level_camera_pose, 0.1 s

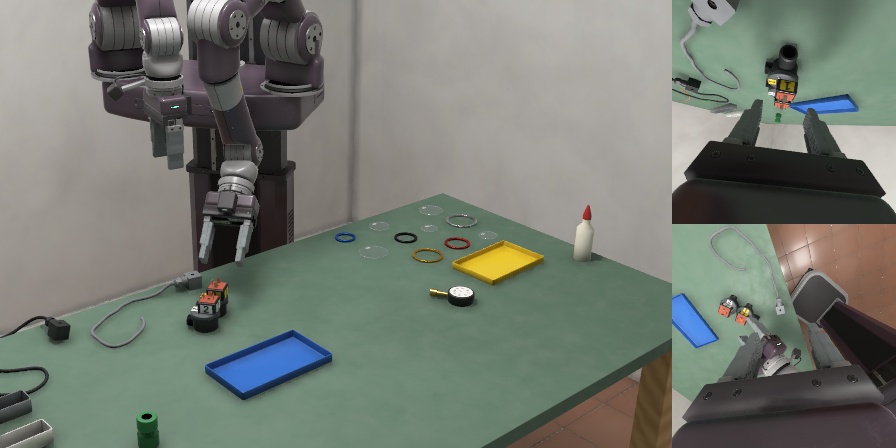R -304 605 1717, 0 100 0, -51 0 86, 65. L -201 777 1644, -13 68 -72, 98 0 -18, 58. Camera 877, 1 39 92, 100 -1 0
R424651679500600500449500586065 L450694661487568428598500482058

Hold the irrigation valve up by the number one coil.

L449699659487568428598500482049
